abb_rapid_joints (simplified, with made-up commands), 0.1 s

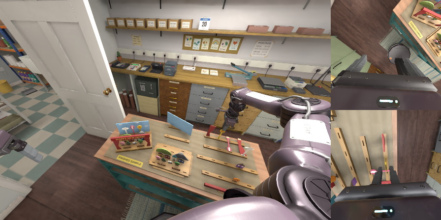R joints 85 70 -113 56 -66 14 -151, 432 -601 156, 1 0 -100, 77 -64 0, 20. L joints -15 135 20 112 -70 39 134, 418 344 431, 0 0 -100, -1 -100 0, 110. Torso joints 894. Base. Head -22 42. Camera 121 -21 776, 69 -28 -67, -38 -93 0
T_ROB_R: MoveAbsJ [85.4,69.6,-112.9,56.2,-66.0,13.9,-150.8], v10, fine, tool0;
T_ROB_R: g_MoveTo 20.4;
T_ROB_L: MoveAbsJ [-15.1,135.4,20.2,112.5,-69.7,39.0,133.9], v10, fine, tool0;
T_ROB_L: g_MoveTo 110.0;
Set_torso [893.8];
Set_base [0.0,0.0,0.0];
Set_head [-22.2,42.1];

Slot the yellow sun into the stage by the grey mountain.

T_ROB_R: MoveAbsJ [83.7,68.3,-113.2,54.1,-64.7,15.1,-150.9], v100, fine, tool0;
Set_base [-0.1,-0.1,0.0];
